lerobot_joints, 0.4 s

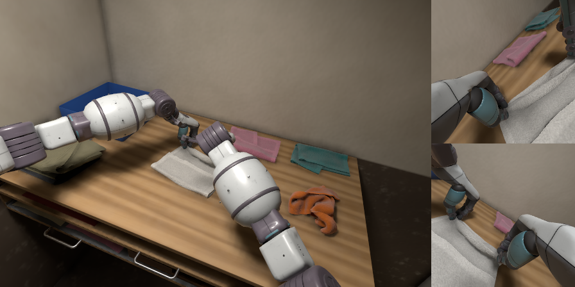R joints 68 25 -53 95 15 -78 54, 840 -47 75, 20 -1 -98, 98 -4 20, 0, tips 22 45 154, 30 63 155, 6 59 153. L joints 81 28 -62 66 57 -57 9, 928 142 22, -2 1 -100, -92 40 2, 0, tips 20 -46 153, 28 -68 154, 7 -64 154. Torso joints 515. Base. Camera 118 -246 683, 77 25 -58, 36 -93 9
{"right_j1.pos": 68.4, "right_j2.pos": 24.8, "right_j3.pos": -53.5, "right_j4.pos": 95.1, "right_j5.pos": 15.5, "right_j6.pos": -78.1, "right_j7.pos": 53.8, "right_grip.pos": 0, "right_thumb_x.pos": 22.0, "right_thumb_y.pos": 45.0, "right_thumb_z.pos": 153.9, "right_index_x.pos": 29.7, "right_index_y.pos": 63.0, "right_index_z.pos": 155.0, "right_middle_x.pos": 5.5, "right_middle_y.pos": 59.4, "right_middle_z.pos": 153.4, "left_j1.pos": 80.8, "left_j2.pos": 27.8, "left_j3.pos": -61.6, "left_j4.pos": 65.5, "left_j5.pos": 57.1, "left_j6.pos": -57.5, "left_j7.pos": 9.0, "left_grip.pos": 0, "left_thumb_x.pos": 20.3, "left_thumb_y.pos": -46.3, "left_thumb_z.pos": 152.6, "left_index_x.pos": 28.0, "left_index_y.pos": -68.5, "left_index_z.pos": 153.6, "left_middle_x.pos": 6.8, "left_middle_y.pos": -63.8, "left_middle_z.pos": 153.8, "t1.pos": 515.5, "forward.pos": 0.0, "left.pos": 0.0, "turn_left.pos": 0.0}

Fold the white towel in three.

{"right_j1.pos": 68.4, "right_j2.pos": 24.8, "right_j3.pos": -53.5, "right_j4.pos": 95.3, "right_j5.pos": 15.5, "right_j6.pos": -78.3, "right_j7.pos": 53.8, "right_grip.pos": 0, "right_thumb_x.pos": 25.7, "right_thumb_y.pos": 83.1, "right_thumb_z.pos": 136.8, "right_index_x.pos": 28.2, "right_index_y.pos": 36.7, "right_index_z.pos": 143.2, "right_middle_x.pos": 6.6, "right_middle_y.pos": 51.3, "right_middle_z.pos": 148.5, "left_j1.pos": 81.2, "left_j2.pos": 29.0, "left_j3.pos": -62.5, "left_j4.pos": 67.6, "left_j5.pos": 56.2, "left_j6.pos": -57.3, "left_j7.pos": 12.1, "left_grip.pos": 0, "left_thumb_x.pos": 26.0, "left_thumb_y.pos": -79.4, "left_thumb_z.pos": 138.0, "left_index_x.pos": 28.7, "left_index_y.pos": -48.7, "left_index_z.pos": 145.0, "left_middle_x.pos": 7.0, "left_middle_y.pos": -52.8, "left_middle_z.pos": 147.8, "t1.pos": 515.3, "forward.pos": 0.0, "left.pos": -0.1, "turn_left.pos": 0.0}
